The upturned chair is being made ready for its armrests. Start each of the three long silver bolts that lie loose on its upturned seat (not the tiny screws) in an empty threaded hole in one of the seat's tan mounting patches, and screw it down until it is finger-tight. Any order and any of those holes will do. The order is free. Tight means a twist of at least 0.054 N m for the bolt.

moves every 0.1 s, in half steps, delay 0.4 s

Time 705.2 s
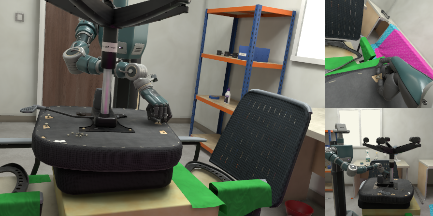C512 R505583564507600495583491445002t508534606i527557608m507544574r491540567l479540560e409537620

Rt504506499i496493498
Rt505504499i496495498
hold
hold
hold
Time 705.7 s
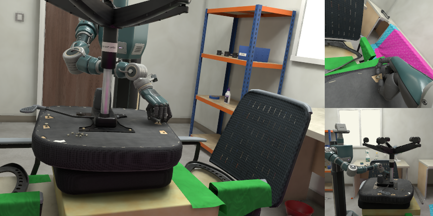C512 R505583564507600495583491445000t510537606i526553608m507544574r491540567l479540560e409537620

hold
hold
hold
hold
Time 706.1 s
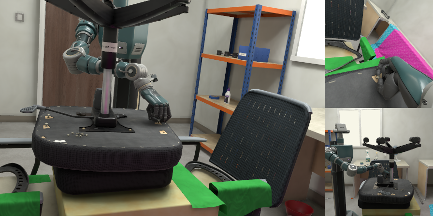C512 R505583564507600495583491445000t511537606i524553608m507544574r491540567l479540560e409537620

hold
Rt502503499
Rt500501499i500499499
Rt498498500i503502500
Rt497497500i503503500
Rt499497500i501504500
Rt503497500i497504500
Rt507497500i494504500
Rt508498500i493503500
Rt499500500i501500500
Rt500500501i500501500
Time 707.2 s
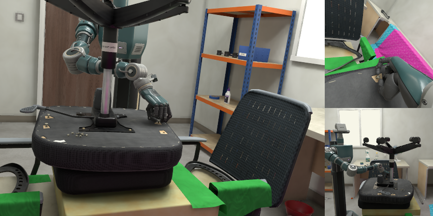C512 R505583564507600495583491445002t510534606i526557608m507544574r491540567l479540560e409537620

Rt502499500i498503500m499499500
Ri496503500
R499500502m500499500
R499502502i498500500
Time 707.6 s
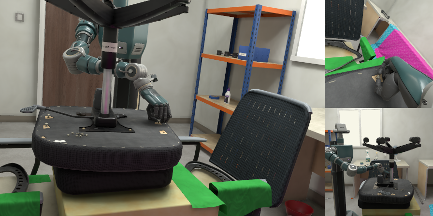C512 R505583564507600495583491445004t514533606i523559608m507544574r491540567l479540560e409537620

hold
hold
hold
Rt500504501i501496500
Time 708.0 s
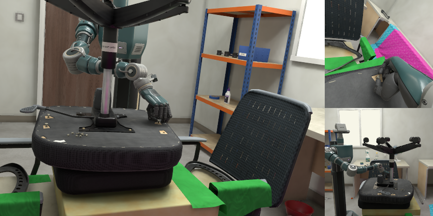C512 R505583564507600495583491445006t517532606i519562608m506543574r491540567l479540560e409537620

Ri501495500
Rt500504500i501495500
Rt500498500i500495500
Rt500498499i500495499
Ri500499499
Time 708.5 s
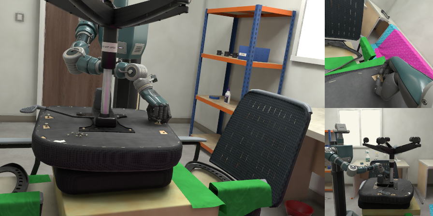C512 R505583564507600495583491445004t517533607i518560608m506543574r491540567l479540560e409537620

R501500503t500502498i500498498m500500499r499500498l500500499
Rt500503499m500500497r499500497l500500498
Rl500500497
Rm500500497r500500497
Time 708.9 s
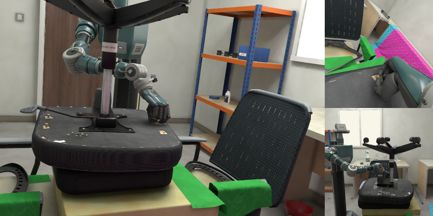C512 R505583564507600495583491445002t517532606i519555608m507543574r491540567l479540560e409537620

Rm500500497l501500498
Rr500501498l501500498
Rr500501498
hold
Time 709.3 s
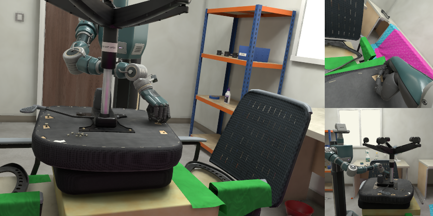C512 R505583564507600495583491445000t517534606i519555607m507543571r490540563l478540557e409537620

hold
hold
hold
hold
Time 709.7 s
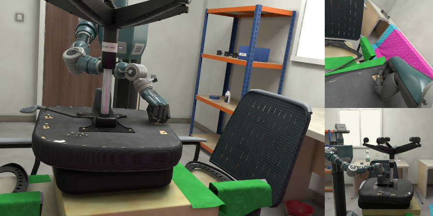C512 R505583564507600495583491445000t517534606i519556607m507543569r490541561l479540555e409537620

hold
hold
hold
hold
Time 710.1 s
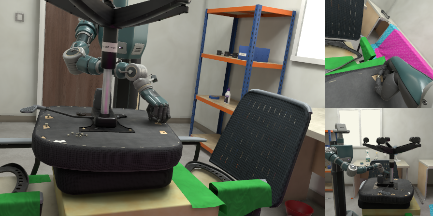C512 R505583564507600495583491445000t517534606i519556607m507543569r490541561l479540555e409537620

hold
Rt500503499m500500501r500500501l500500501
Rt500499500i500503500m500500502r500500502l500500502
Rt500498500i501505500m500500503r500500503
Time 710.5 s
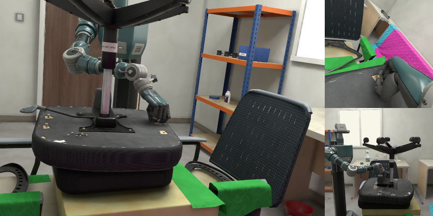C512 R505583564507600495583491445000t517534606i519556607m507543569r490541561l479540555e409537620

Rt497498500i503504500m500500503l500500502
Rt494500500i506501500m500500503r500500502l501500502
Rt492501500i508497500r500500502
Rt493502500m500501502r500500502l501500502
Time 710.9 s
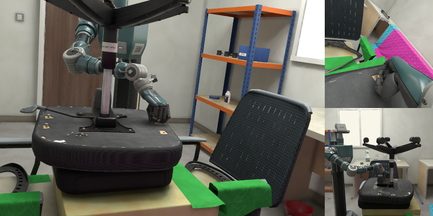C512 R505583564507600495583491445002t517534606i519557607m507543570r490541562l479540556e409537620

Rt497503500i502496500
Rt501505499i498494499m500501502r500500501
Rt504506499i496493499r500500501l500500501
Rt504504499i496495498
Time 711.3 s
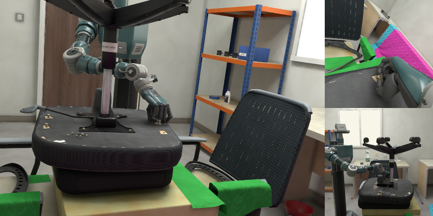C512 R505583564507600495583491445003t510533606i526558608m507543574r490541565l479540559e409537620

Rt504503500r500500501
Rt504502499
Rt504502499
Rt505502498i497498498
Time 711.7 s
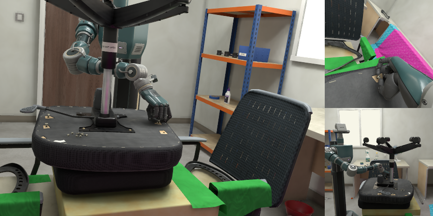C512 R505583564507600495583491445000t510538606i525552608m507544576r490541566l479539560e409537620

Rt505502498i496498498m500500501
Rt506502498
Ri498497498
Rt505503499l500500501
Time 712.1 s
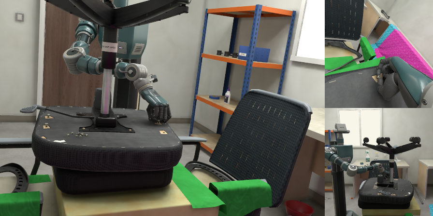C512 R505583564507600495583491445000t512537606i523553608m507544576r490541567l479539560e409537620

Rt503498500i499501500
Rt503497500i499504500r500500501
Rt503497500i499505500
Rt500498500i501504500
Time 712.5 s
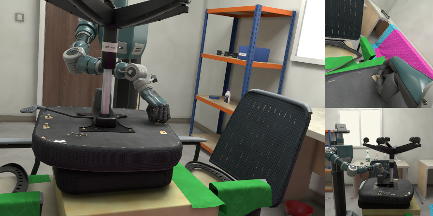C512 R505584564507600495583492444000t516536606i519555608m507544577r490541567l479539561e409537620

Rt495499500i505501500
Rt491501500i508498500
Rt490502500i507497500
Rt494503500i504496500
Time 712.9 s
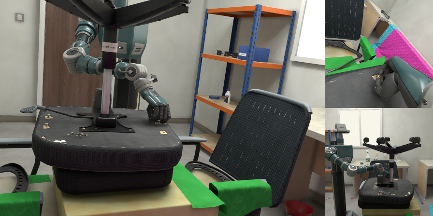C512 R505583564507600495583491445005t519532606i519559608m507544577r490541568l479539561e409537620

Rt499504500i500495499
Rt504506499i497494498
Rt505506499i496494498
Rt504503499i497496499
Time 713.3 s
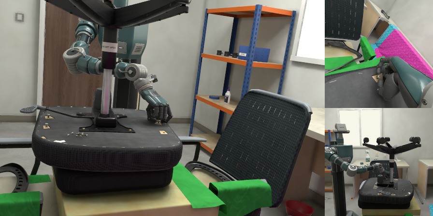C512 R505583564507600495583491445002t508534606i527557608m507544577r490541568l479539561e409537620

Rt503502499
Rt504502499i498498498
Rt504502499i497498498
Rt505502499i496498498
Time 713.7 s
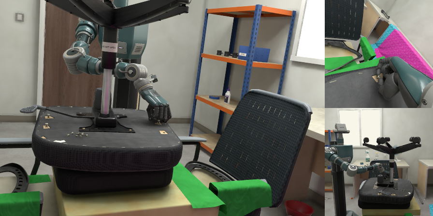C512 R505583564507600495583491445000t511537606i525553608m507544577r490541568l479539561e409537620

Rt505502498
Rt506502498i497497498
hold
Rt505503499
Rt503498500i500502500
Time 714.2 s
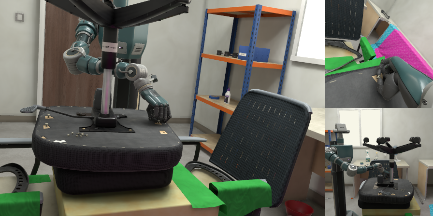C512 R505583564507600495583491445000t513536606i521555608m507544577r490541568l479539561e409537620

Rt503496500i500505500
Rt501497500i500505500
Rt497499500i503503500
Rt492500500i506500500
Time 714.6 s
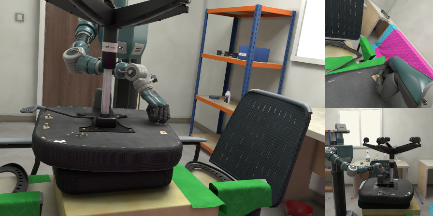C512 R505584564507600495583492444000t517535606i519555608m507544577r490541568l479539561e409537620

Rt490502500i508497500
Ri506496500
Rt498503500i502495499
Rt502505500i498494499
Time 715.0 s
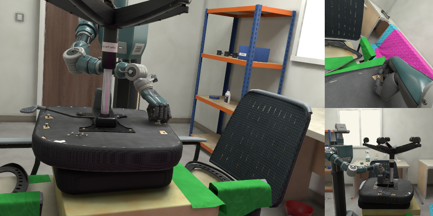C512 R505583564507600495583491445005t516532606i520560608m507544577r490541568l479539561e409537620

Rt504506499i496493498
Rt504504500
hold
Rt503502499i497498498
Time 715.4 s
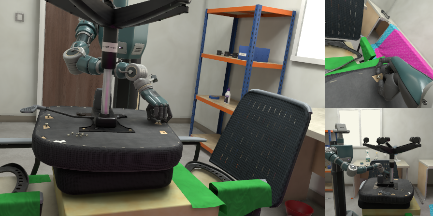C512 R505583564507600495583491445000t509536606i527554607m507544577r490541568l479539561e409537620

Rt504502498
Ri497498498
Rt505502498
Rt505502499i497498498
